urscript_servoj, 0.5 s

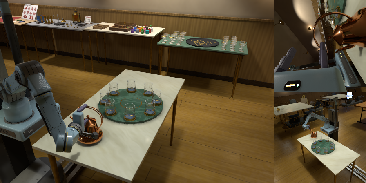R joints 21 54 0 94 19 125 76, 555 -7 187, -13 99 -9, 0 -9 -100, 72. Torso joints 484. Base. Camera 1137 -736 827, -34 81 -47, 92 39 0
servoj([0.3602, 0.9349, -0.0019, 1.6353, 0.3348, 2.1806, 1.3254])
rq_move(0)
set_torso([0.484])
set_base([0.000, 0.000, 0.0000])

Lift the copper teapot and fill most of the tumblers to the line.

servoj([0.3302, 0.9453, -0.0042, 1.6671, 0.3790, 2.2144, 1.5335])
set_torso([0.485])
